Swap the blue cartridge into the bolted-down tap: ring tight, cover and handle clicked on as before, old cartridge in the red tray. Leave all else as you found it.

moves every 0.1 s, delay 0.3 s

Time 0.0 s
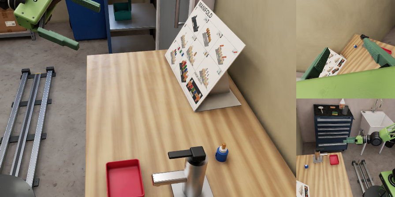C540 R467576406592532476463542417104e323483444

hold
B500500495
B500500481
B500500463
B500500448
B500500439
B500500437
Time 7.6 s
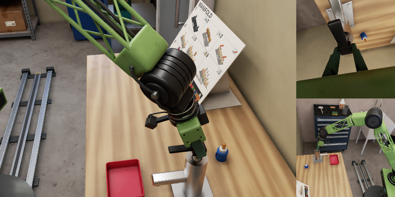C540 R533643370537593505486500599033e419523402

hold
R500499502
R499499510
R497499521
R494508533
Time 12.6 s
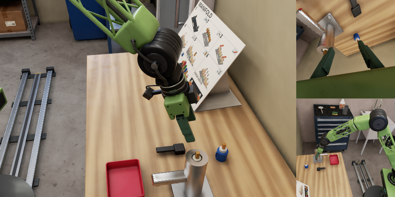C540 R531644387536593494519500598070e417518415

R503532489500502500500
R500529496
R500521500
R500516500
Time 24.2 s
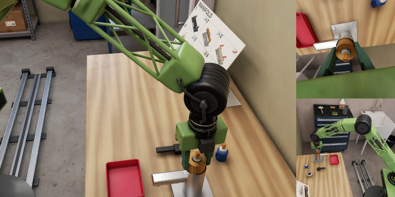C540 R531659370500600500595500531049e436538401

R501498499500459500500
R501498499500459500500
R501498499500459500500
R501498499500459500500
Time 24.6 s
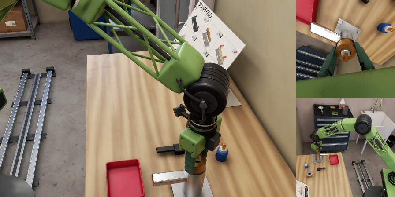C540 R531659370500600500560500580049e436538401

R501498500500459500500
R501498500500460500500
R501498500500460500500
R501498500500459500500
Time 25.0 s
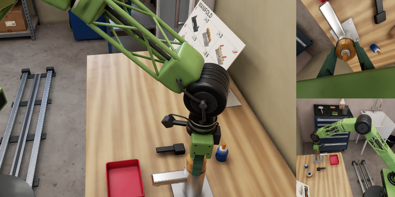C540 R531658370500600500503500600049e436538401

R501498500500459500500
R501498500500459500500
R501498500500459500500
R501498500500459500500
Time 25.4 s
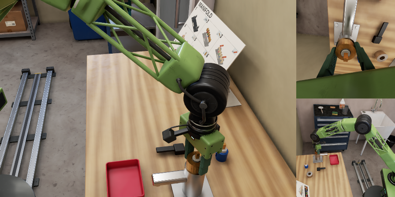C540 R531658370500600500445500583049e436538401

R501497500500459500500
R501497500500459500500
R501497501500460500500
R501497501500460500500
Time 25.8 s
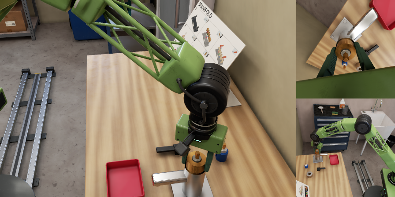C540 R531658370500600500407500536049e436538401

R501497501500459500500
R500497500500459500500
R500497500500459500500
R500497500500459500500
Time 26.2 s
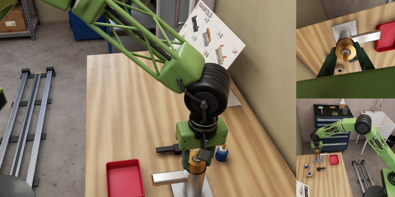C540 R531658370500600500403500476049e436538401

R500497501500462500500
R500497501500476500500
hold
R500497500
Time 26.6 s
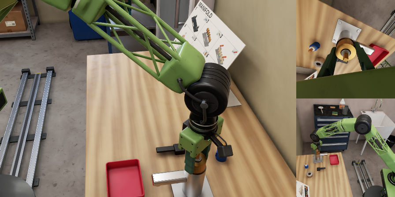C540 R532658370500600500434500425049e436538401

hold
R500500500
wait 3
R500500500500500500510
R500500500500500500509
hold
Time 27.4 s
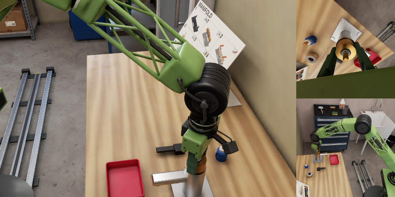C540 R532658370500600500445500416049e436538401

hold
R500500500500501500500
R500499500500513500500
R500498501500529500500
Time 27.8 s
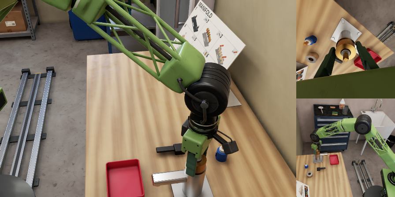C540 R532658370500600500445500416058e436538401

R500498501500538500500
R500499500500540500500
R500500499500540500500
R500500500500540500500
